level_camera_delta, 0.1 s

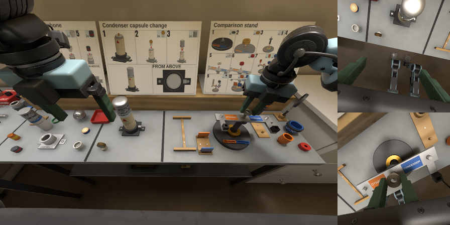R 288 299 273, 0 100 1, 95 0 -32, 29. L -195 203 169, 0 100 0, 100 0 -2, 110. Base. Head 1 49. Camera 465, 0 75 66, 100 0 0

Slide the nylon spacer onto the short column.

R502506500500500500471 L500500500 B500500500 E501500
